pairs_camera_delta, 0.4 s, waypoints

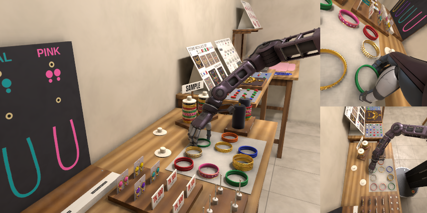R 169 139 941, 4 95 32, -82 22 -54, 61, tips 12 3 105, 18 77 105, 4 77 105, -10 72 102, -23 73 92. Base. Camera 454, -4 -95 -32

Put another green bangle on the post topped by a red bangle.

position x=+29 y=-72 z=+6 rotation rx=+0.1 ry=+0.1 rz=-0.2 grip=-15 thumb thumb_x=+1 thumb_y=+11 thumb_z=+0 index index_x=-1 index_y=-10 index_z=+0 middle middle_x=+0 middle_y=-2 middle_z=+0 ring ring_x=-1 ring_y=-1 ring_z=+0 little little_x=+0 little_y=+0 little_z=+0 | base forward=+0 left=+0 turn_left=+0.0
